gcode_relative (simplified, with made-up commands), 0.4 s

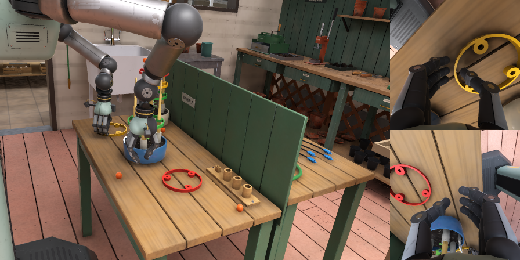R 362 -200 844, -3 0 -100, -99 15 3, 17, tips 0 -18 145, 23 16 147, 0 17 147, -23 17 146. L 359 266 751, 0 0 -100, 67 75 0, 19, tips 0 19 145, 23 -19 147, 0 -18 146, -23 -19 146. Base. Camera -14 -1138 1363, 49 79 -38, 87 -49 10

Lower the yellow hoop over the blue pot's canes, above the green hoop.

T1 G91 G1 X0.0 Y0.0 Z0.0 A0.0 B0.0 C0.0 S18.0
T2 G91 G1 X0.1 Y-0.3 Z-10.7 A0.0 B0.0 C0.0 S13.4
T2 M100 (thumb) 0.0 -3.7 -0.1
T2 M100 (index) 0.0 4.0 -0.1
T2 M100 (middle) 0.0 3.0 -0.5
T2 M100 (ring) 0.0 3.2 -0.5
